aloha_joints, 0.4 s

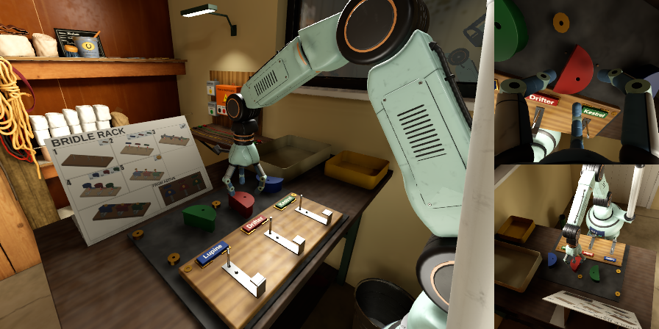R joints -8 15 96 -2 57 95, 474 64 90, 0 0 -100, 7 -100 0, 72, tips 0 -44 147, 38 22 146, -38 22 146. Torso joints 132. Base. Camera -48 410 446, 75 -52 -41, -56 -83 0
[-0.138, 0.261, 1.675, -0.038, 1.001, 1.660, 0.50, 0.000, -0.044, 0.147, 0.038, 0.022, 0.146, -0.038, 0.022, 0.146, 0.132, 0.000, 0.000, 0.000]

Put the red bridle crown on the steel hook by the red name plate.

[-0.137, 0.295, 1.708, -0.039, 0.934, 1.671, 0.51, 0.000, -0.043, 0.146, 0.038, 0.022, 0.146, -0.038, 0.022, 0.146, 0.132, 0.000, 0.000, 0.000]
